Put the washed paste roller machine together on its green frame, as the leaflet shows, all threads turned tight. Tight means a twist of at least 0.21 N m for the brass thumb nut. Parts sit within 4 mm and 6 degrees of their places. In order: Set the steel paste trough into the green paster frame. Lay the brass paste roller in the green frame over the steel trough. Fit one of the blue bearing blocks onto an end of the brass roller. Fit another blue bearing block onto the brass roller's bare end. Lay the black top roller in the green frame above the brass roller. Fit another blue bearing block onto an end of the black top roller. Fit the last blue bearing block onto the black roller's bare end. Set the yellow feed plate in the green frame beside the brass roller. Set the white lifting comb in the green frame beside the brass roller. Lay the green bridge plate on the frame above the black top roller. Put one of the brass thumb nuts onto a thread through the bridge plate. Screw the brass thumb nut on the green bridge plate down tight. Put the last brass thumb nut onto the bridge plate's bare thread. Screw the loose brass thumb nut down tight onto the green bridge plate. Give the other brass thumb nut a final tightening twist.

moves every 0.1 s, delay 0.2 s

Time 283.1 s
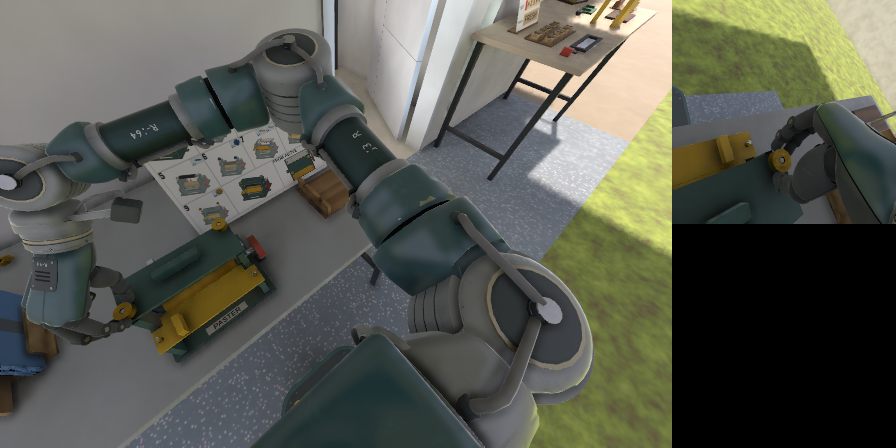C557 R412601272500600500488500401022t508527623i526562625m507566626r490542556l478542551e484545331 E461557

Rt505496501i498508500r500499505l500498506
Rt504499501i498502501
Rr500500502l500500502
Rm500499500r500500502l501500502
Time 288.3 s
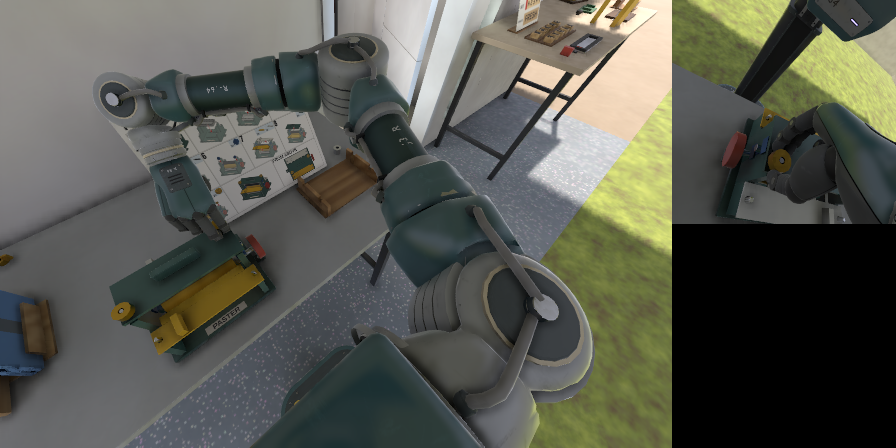C557 R439601313500600500549500413023t515526624i524562626m507564625r490540566l478539560e503549340 E461557

Ri497485494m499485494r500500497l500500497
R500500498501501500500t503528489r500500497
R499500498501508500500r500500497l500500498
R499500499500516500500r500500497l501501498
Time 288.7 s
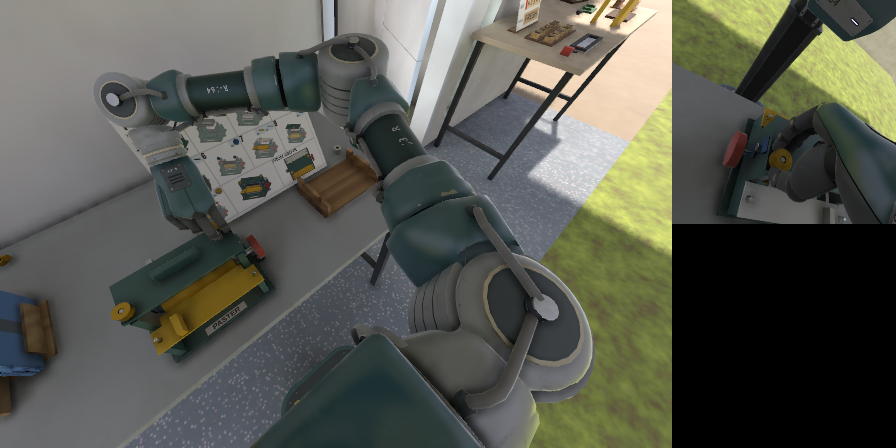C557 R439601314500600500549500413018t515530624i524561625m506564625r490540562l479539556e503549340 E461557

R499500499500525500500
R499500498500531500500r500501498l500501498
R499500498500529501500
R498500498500523501500t509528489i497486495m501485493r500501498l500501498
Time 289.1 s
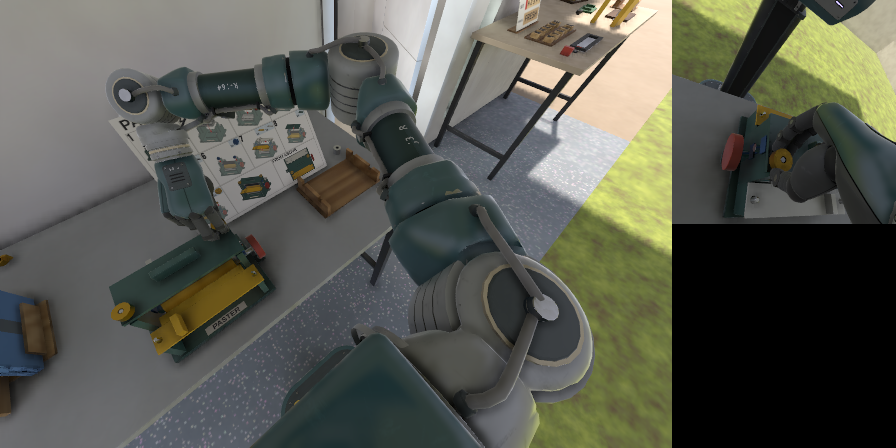C557 R439601314500600500535500406018t513530624i524561625m505564625r490540559l479540554e508549341 E461557

R498500498500513501500t512528490
Rt514528490m500484493r499501499l500501499
hold
R497500499500501500500t516528489r500502499
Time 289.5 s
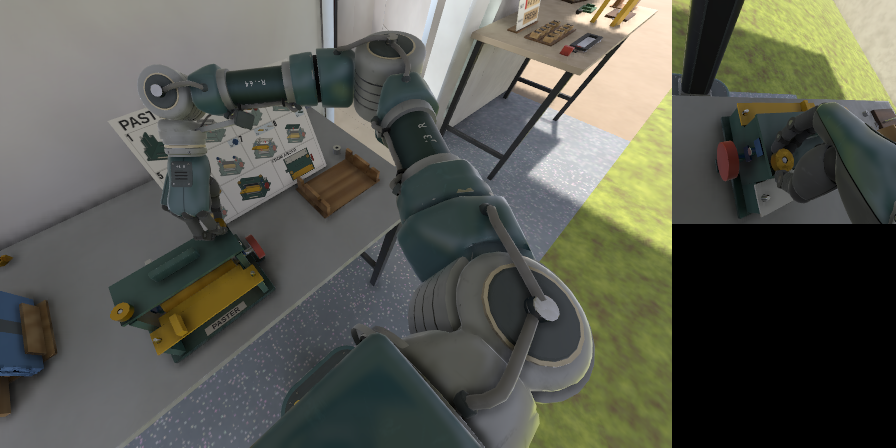C557 R439601313500600500498500400016t507531623i525559624m506565625r490541557l479541551e516549343 E461557

hold
Rt517528489m499483492
Rt513522493i497490497m499487495
Rt504508499i499497499m500495499
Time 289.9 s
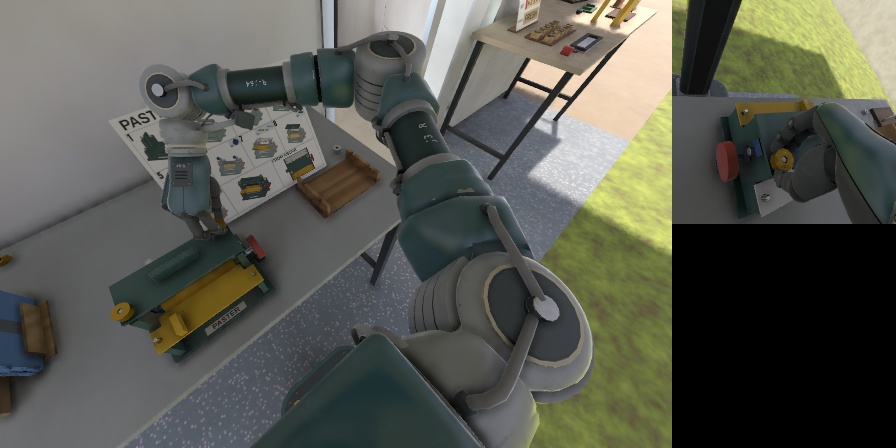C557 R439601314500600500498500400016t508531623i525559625m506565625r490543556l478542551e516549343 E461557

R498500498t499500500i500501500m500501500
Rt499499500
Rt500499500i499502500m500502500
Rt500498500m500503500
Rt502494500i500505500m500506500r500499501l500499501
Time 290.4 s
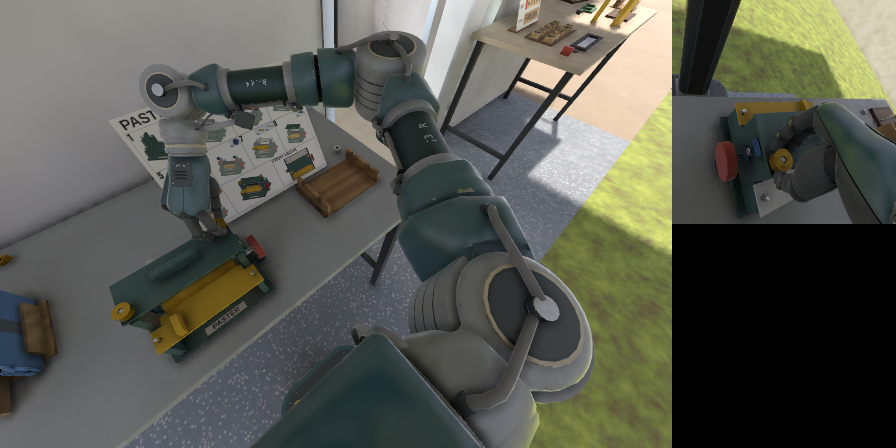C557 R439601313500600500497500400020t507529624i526562625m506566625r490543556l478542551e516549343 E461557

R500500499t505494500i500508499m500504500r500497503l500500503
Rt506496501i498508500m500501500r500498506l500499504
Ri498504500l501497504
Rt503500501i499500501r500500503l501498504
